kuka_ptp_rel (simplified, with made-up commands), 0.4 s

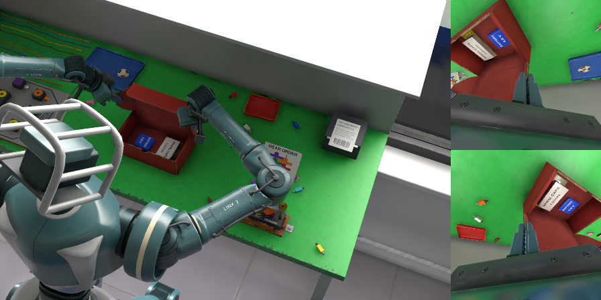R joints 92 42 -82 104 -95 81 25, 507 -133 165, 28 19 -94, -59 80 -1, 2. L joints 122 42 -126 106 -79 42 15, 524 132 156, 38 -35 -86, 68 73 1, 2. Torso joints 329. Base. Camera -480 -537 1511, 56 17 -81, 34 -94 3

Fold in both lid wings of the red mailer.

R: PTP_REL {A1 2.14, A2 -7.38, A3 -2.49, A4 1.98, A5 -6.58, A6 6.97, A7 36.87}
R: GRIP(0.4)
L: PTP_REL {A1 1.37, A2 -9.44, A3 1.50, A4 5.40, A5 -18.38, A6 10.26, A7 50.93}
L: GRIP(0.2)
